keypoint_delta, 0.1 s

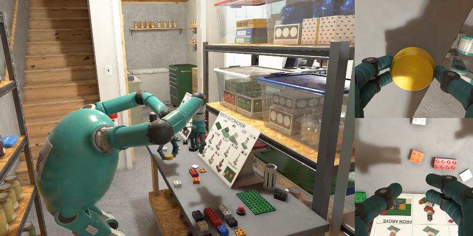R 83 499 1212, 0 100 1, -38 -1 92, 30, tips 0 -24 146, 12 23 147, -12 23 146. L -72 624 1423, 1 100 1, -82 1 -58, 48, tips 0 33 145, 12 -33 146, -12 -33 146. Base. Camera 683, -1 27 96, 100 3 0

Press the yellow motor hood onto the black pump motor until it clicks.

R500500500500500500500500500t500500500i500500500m500500500 L490484552512499506484501494t500468487i500527492m500527492 B500500500
